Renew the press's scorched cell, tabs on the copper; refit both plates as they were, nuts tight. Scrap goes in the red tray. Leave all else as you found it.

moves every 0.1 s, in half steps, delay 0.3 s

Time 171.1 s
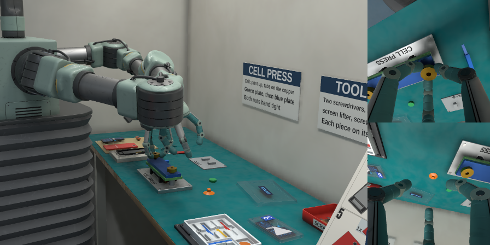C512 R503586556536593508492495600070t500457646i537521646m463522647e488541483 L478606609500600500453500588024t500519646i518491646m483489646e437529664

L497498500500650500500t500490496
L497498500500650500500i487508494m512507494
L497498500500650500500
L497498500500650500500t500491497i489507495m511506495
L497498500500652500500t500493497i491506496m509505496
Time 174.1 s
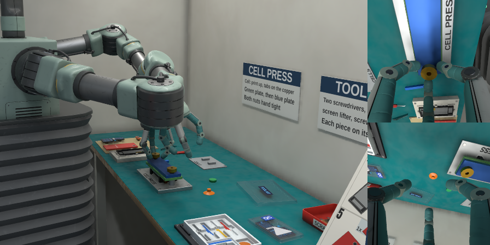C512 R503586556536593508492495600070t500457646i537521646m463522647e488541483 L479606609500600500441500419036t500525647i523487647m478486647e437516658

L497498500500350500500i499500499
L497498500500350500500
L497496500500350500500
L497496500499352498500
L496498501499352498500
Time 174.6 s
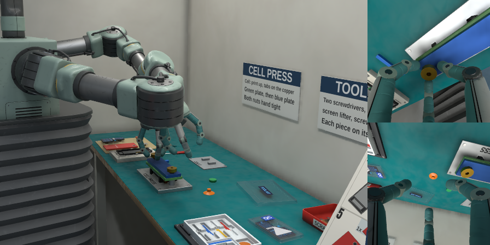C512 R503586556536593508492495600070t500457646i537521646m463522647e488541483 L479606609500600500539500408037t500526647i523487647m477487647e437518659

L496498501500352500500
L496498501500350500500
L498496501500350500500
L498498501500350500500
L497498500500352500500
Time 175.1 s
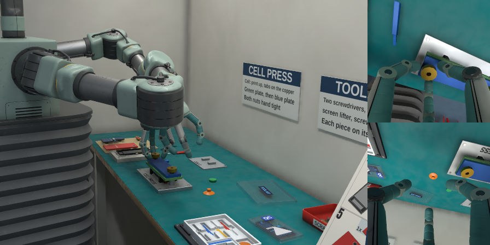C512 R503586556536593508492495600070t500457646i537521646m463522647e488541483 L478606609500600500599500486037t500526647i522487646m477487647e437520661

L497498500500352500500
L497496500500352500500t500491500i493504500m507504500
L496498501500352500500t500498499i498501499m502501499
L497498500499376498500t500494498i494503498m507504498
L496498501500420500500t500495500i496502500m504503500
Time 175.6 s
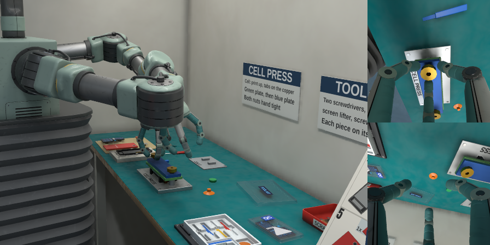C512 R503586556536593508492495600070t500457646i537521646m463522647e488541483 L479606609500600500562500578037t500526647i522487646m477487647e437524662

L497498500500460500500t500499501i498501501m503502501
Lt500500499i498500500m501501500
Lt500496497i493503496m506504496
Lt500492496i489505494m510506494
L498498501500508500500t500491496m510506494
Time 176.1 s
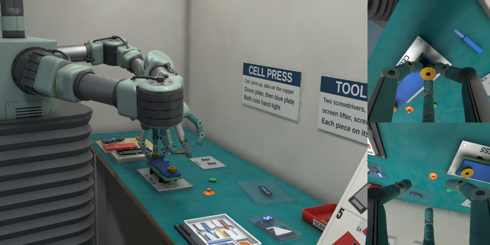C512 R503586556536593508492495600070t500457646i537521646m463522647e488541483 L479606609500600500492500600026t500521647i519490647m482489647e437527663

L498496501499546498500
L497496500499592498500
L497496500500626500500t500493497
L497496500502644499500t500496498i494503497m506503497
L497496500502648499500
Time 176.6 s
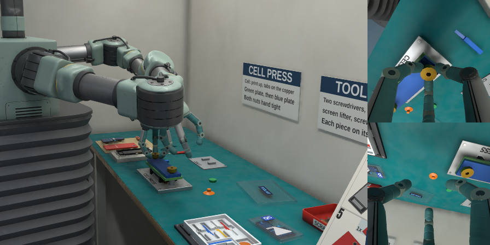C512 R503586556536593508492495600070t500457646i537521646m463522647e488541483 L479606609500600500497500600024t500520645i517491645m483490645e437527663

L497496500500650500500
L497496500500650500500t500495498i494504497m507503497
L497496500500650500500
L497496500500650500500
L497496500500652500500
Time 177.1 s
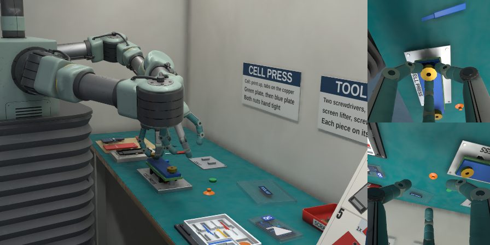C512 R503586556536593508492495599070t500457646i537521646m463522647e488541483 L478606609500600500579500562025t500521645i517490645m482491645e437523661

L497496500500652500500
L496496501500652500500
L496496501500650500500m508503497
L496496501500650500500t500493497i492505496m510503496
L496496501500650500500t500495498i495503497m507502497
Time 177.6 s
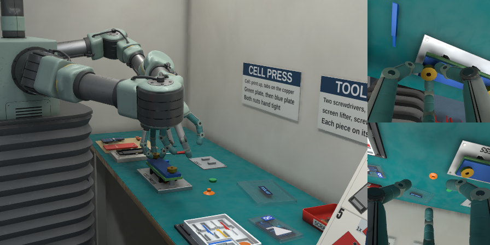C512 R503586556536593508492495600070t500457646i537521646m463522647e488541483 L479606609500600500593500463025t500521645i517490645m482490645e438520660

L496496501499650498500i494504497
L497496503499652498500
L497496503500652500500
L497496503502652499500
L497496500502650499500t500494498i492504497m508503497
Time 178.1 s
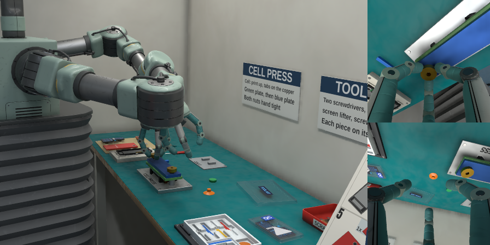C512 R504586556536593508492495600070t500457646i537521646m463522647e488541483 L479607609500600500515500401025t500521645i518490645m483490645e438518659

L498496501500650500500t500493497i491505496m509504496
L498496501500642500500t500494498i493504497m507503497
L497496503500598500500t500498499i498501499m503501499
L496496501500542500500t500501500i501500500m499500500
L497496500500468500500t500502500i502499500m498499500
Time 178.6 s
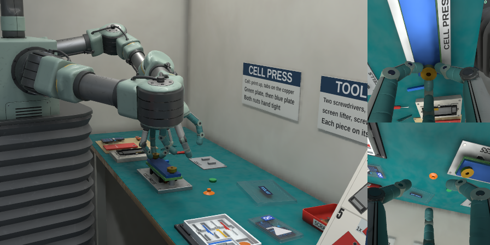C512 R503586556536593508492495600070t500457646i537521646m463522647e488541483 L478607609500600500422500438024t500521645i517491645m483490645e438516658

L497498500500412500500t500503500i502499500m498498500
L497498500500374500500t500502500
L496498501500358500500t500501500m499499500
L496498501500354500500i501499500m499499500
L497498500499352498500t500501500m498499500
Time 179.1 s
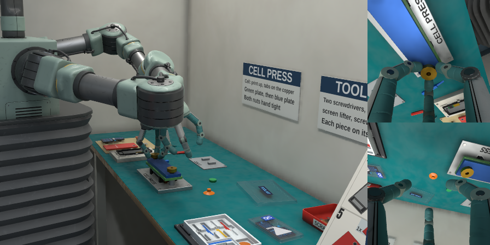C512 R503586556536593508492495599070t500457646i537521646m463522647e488541483 L479606609500600500410500456029t500523646i520490646m481489646e438516658

L497498500499352498500t500502501i502498501m498499501
L497496500500350500500m498499501
L497496500500350500500
L497496500500350500500
L497498500500352500500i501499500m499500500
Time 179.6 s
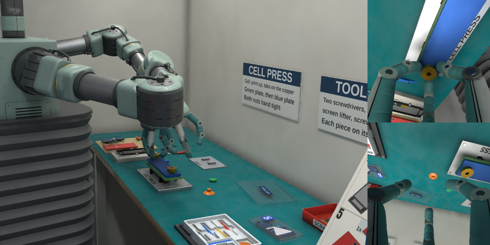C512 R503586556536593508492495600070t500457646i537521646m463522647e488541483 L479607609500600500489500401033t500525646i521489646m479488646e437517659

L496498501500352500500
L496498501500352500500
L497498500500350500500
L497498500500350500500
L498498501499350498500
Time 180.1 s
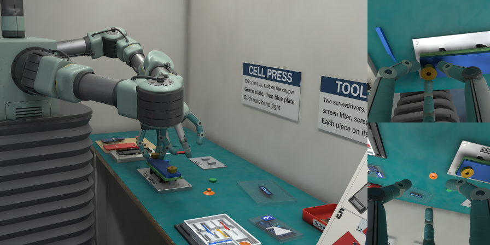C512 R503586556536593508492495600070t500457646i537521646m463522647e488541483 L478606609500600500580500440036t500526647i523487646m477487647e437519659

L498496501499352498500
L496498501500352500500
L496498501500352500500
L497498500500350500500
L497496500500350500500
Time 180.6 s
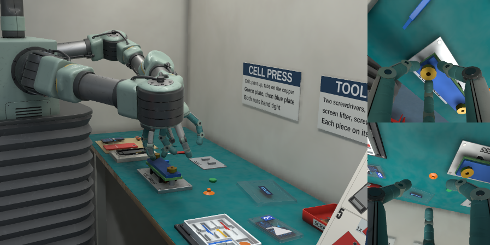C512 R503586556536593508492495600070t500457646i537521646m463522647e488541483 L479606609500600500593500538037t500526647i523487646m477487647e437522661

L497498500500350500500t500495500i497502500m504502500
L497498500500352500500t500489500i490506500m509505500
L496498501500358500500t500496499i496502499m505502499
L497498500499398498500t500499500i498501500m502501500
L497498500499442498500t500496498i497502498m503502498
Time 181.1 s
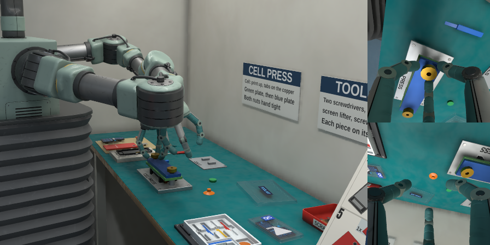C512 R503586556536593508492495599070t500457646i537521646m463522647e488541483 L479606609500600500515500599035t500525647i523487646m478487647e437526662

Lt500491497i492504497m508505497
L497496500500492500500t500488496i488506495m511507495
L497496500t500491496i490505496m508506496
hold
L497496500500526500500
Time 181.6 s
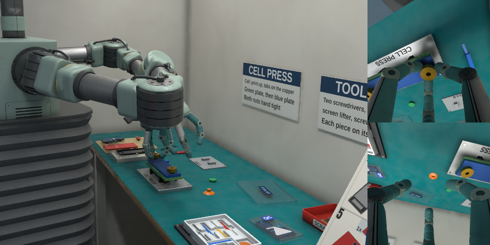C512 R503586556536593508492495600070t500457646i537521646m463522647e488541483 L479607609501600500452500588025t500520647i518490646m483489646e437529663

L497496500500570500500t500491497
L497496500500610500500
L497496500500636500500
L497496500500646500500
L497496500500650500500
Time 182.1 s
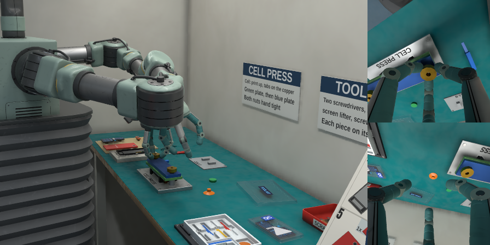C512 R503586556536593508492495600070t500457646i537521646m463522647e488541483 L478607609500600500462500593024t500520647i517490646m482491646e437528663

L497496500500650500500i493507496m510504496
L497496500500650500500t500490496i492508496
L497498500500650500500m511505496
L497498500500650500500m511505495
L496496501500650500500
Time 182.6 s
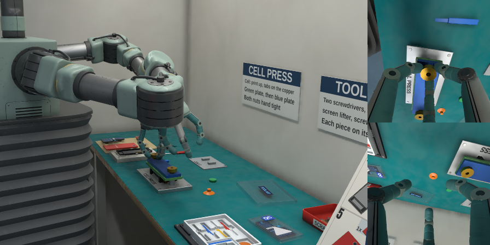C512 R504586556536593508492495600070t500457646i537521646m463522647e488541483 L479607609500600500556500583024t500520647i517489646m482491646e437524662

L496498501500652500500t500489495i490508495
L496498501500652500500m511506495
L496498501500652500500i489508494m512506494
L496496501500650500500t500488495
L496496501500650500500
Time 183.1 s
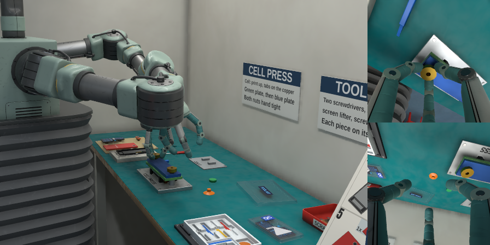C512 R503586556536593508492495600070t500457646i537521646m463522647e488541483 L479607609500600500600500494024t500520647i517490646m483491646e438521660

L496496501499650498500
L496498501499650498500i489509494
L497498503500652500500
L497496503502652499500
L497496503502652499500
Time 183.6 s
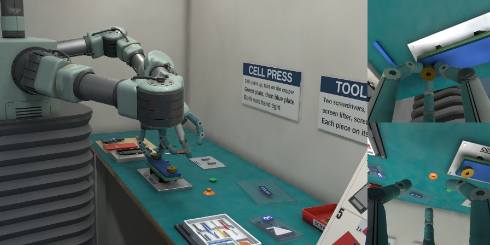C512 R504586556536593508492495600070t500457646i537521646m463522647e488541483 L479607609500600500544500410024t500520647i517490646m483491646e438518659

L498496501500650500500
L498498501500650500500
L498498501500650500500
L498496501500622500500t500494498i494504498m506503498
Lt500499500i500500501m501500500
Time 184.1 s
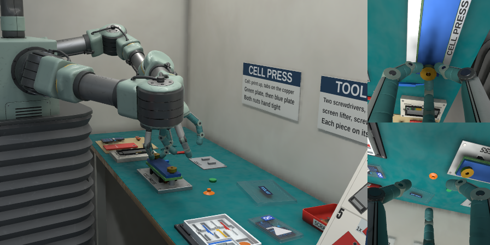C512 R503586556536593508492495599070t500457646i537521646m463522647e488541483 L478607609500600500445500417024t500520647i517490646m483491646e438516658

L497496500500504500500t500501500i501499500m499499500
L497498500500438500500t500503499i502499499m498499499
L497498500500390500500t500503499i503498499m497498499
L497498500500364500500t500505500i505497500m495497500
L496496501500356500500t500504500m496498500
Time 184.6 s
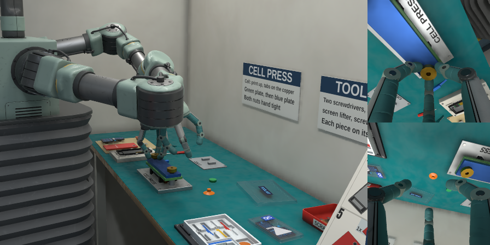C512 R503586556536593508492495599070t500457646i537521646m463522647e488541483 L478607609500600500404500472026t500521648i518489647m482490647e438516657

L496496501500352500500i502499500
L496498501500352500500
L497498500500352500500
L497498500500352500500
L497496500500350500500
